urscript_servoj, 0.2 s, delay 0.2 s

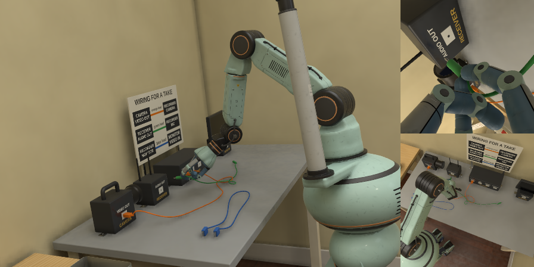R joints -10 40 120 126 45 76, 498 237 97, 46 66 -59, -89 30 -35, 15, tips 0 28 101, 8 -4 143, -9 -2 144. Torso joints 280. Base. Camera -786 1227 587, 75 -64 -20, -66 -74 -12
servoj([-0.1678, 0.6896, 2.0994, 2.2078, 0.7789, 1.3275])
rq_move(229)
set_thumb([0.000, 0.028, 0.101])
set_index([0.008, -0.004, 0.143])
set_middle([-0.009, -0.002, 0.144])
set_torso([0.280])
set_base([0.000, 0.000, 0.0000])

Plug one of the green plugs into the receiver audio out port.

servoj([-0.2008, 0.8072, 1.9995, 2.2251, 0.8157, 1.3325])
rq_move(233)
set_index([-0.006, -0.004, 0.135])
set_middle([0.005, -0.004, 0.136])
